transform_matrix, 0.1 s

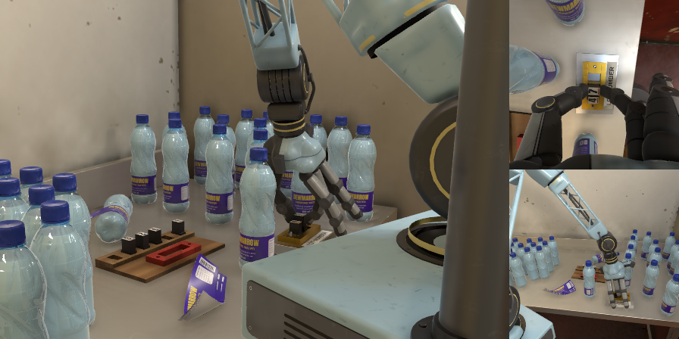R 540 -208 67, 8 -26 -96, -92 -38 3, 15, tips 0 -21 175, 30 106 172, 0 18 178, -30 94 176. Camera -251 572 395, 75 -63 -21, -64 -77 1
matrix: 0.374 -0.924 0.079 0.540 -0.887 -0.381 -0.262 -0.208 0.272 0.028 -0.962 0.067; gripper: 0.015; thumb: 0.000 -0.021 0.175; index: 0.030 0.106 0.172; middle: 0.000 0.018 0.178; ring: -0.030 0.094 0.176

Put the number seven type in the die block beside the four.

matrix: 0.374 -0.924 0.079 0.540 -0.887 -0.381 -0.262 -0.208 0.272 0.028 -0.962 0.065; gripper: 0.001; thumb: 0.000 -0.008 0.171; index: 0.030 0.107 0.171; middle: 0.000 -0.003 0.169
